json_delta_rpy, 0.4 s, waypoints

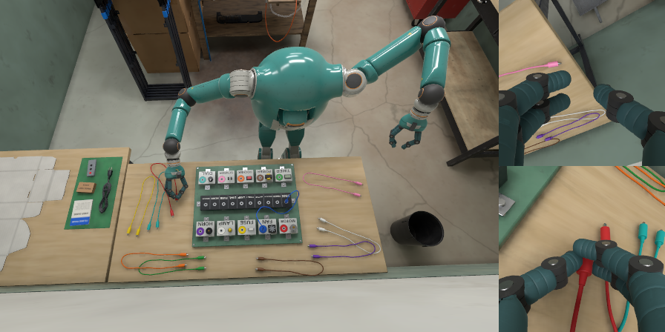R 462 -565 868, 81 1 -58, 32 -84 44, 0, tips 0 -8 142, 12 1 144, -12 15 146. L 330 415 1058, 34 -2 -94, 50 85 16, 20, tips 0 19 145, 12 -18 147, -12 -18 147. Base. Camera 766 -232 1951, -38 1 -93, 4 100 -1

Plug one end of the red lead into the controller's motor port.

{"right": {"position": {"x": -9.3, "y": -12.0, "z": -11.3}, "thumb": {"thumb_x": 0.0, "thumb_y": 5.0, "thumb_z": -1.0}, "index": {"index_x": 0.0, "index_y": -2.3, "index_z": -1.0}, "middle": {"middle_x": 0.0, "middle_y": -8.8, "middle_z": -3.3}}, "left": {"position": {"x": -0.3, "y": -0.3, "z": -0.3}, "thumb": {"thumb_x": 0.0, "thumb_y": 0.5, "thumb_z": 0.3}, "index": {"index_x": 0.0, "index_y": -0.3, "index_z": 0.1}, "middle": {"middle_x": 0.0, "middle_y": -0.5, "middle_z": 0.2}}, "base": {"forward": 0.1, "left": 0.0, "turn_left": 0.0}}
